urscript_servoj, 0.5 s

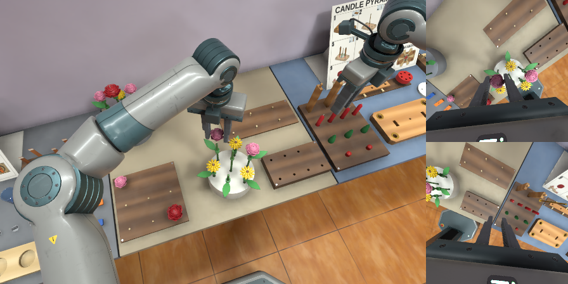R joints 123 51 -110 99 -70 92 26, 591 -344 247, 1 0 -100, 31 -95 0, 26. L joints 100 12 -86 82 99 -98 40, 632 -9 200, 0 0 -100, -51 -86 0, 40. Torso joints 596. Base. Camera 298 90 793, 47 -12 -88, -29 -96 -2
servoj([2.1437, 0.8946, -1.9270, 1.7202, -1.2206, 1.6124, 0.4546]) # right
rq_move(203) # right
servoj([1.7522, 0.2099, -1.4937, 1.4310, 1.7322, -1.7077, 0.7050]) # left
rq_move(176) # left
set_torso([0.596])
set_base([0.000, 0.000, 0.0000])

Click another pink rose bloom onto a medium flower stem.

servoj([1.7361, 0.2278, -1.4986, 1.4702, 1.7216, -1.6945, 0.7240]) # left
rq_move(192) # left
set_base([0.000, 0.000, -0.0002])
